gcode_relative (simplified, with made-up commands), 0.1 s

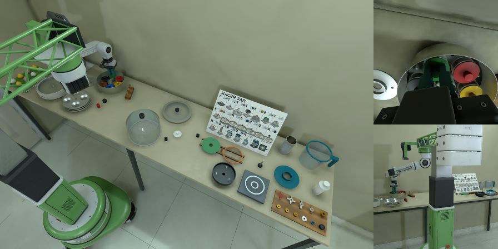R 810 271 884, 0 0 -100, 34 -94 0, 16. Base. Camera -150 -815 1977, 57 24 -79, 45 -89 4

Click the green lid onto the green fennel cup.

G91 G1 X-0.2 Y-0.6 Z-2.4 A0.0 B0.0 C0.0 S7.4
